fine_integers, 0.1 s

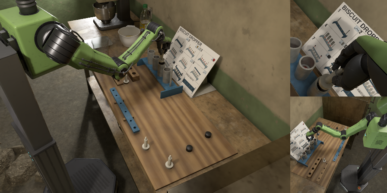R 688 -86 236, 2 5 -100, 99 11 3, 8, tips 14 37 124, 24 60 125, 6 59 125, -10 43 55. Base. Camera -221 -908 969, 51 54 -66, 73 -68 0
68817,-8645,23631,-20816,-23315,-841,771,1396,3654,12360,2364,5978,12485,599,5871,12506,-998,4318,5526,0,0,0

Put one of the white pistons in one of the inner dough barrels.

68807,-8673,23066,-20850,-23330,-887,0,1504,4678,12043,2247,5408,12294,586,5424,12337,-995,4273,5565,3,0,5
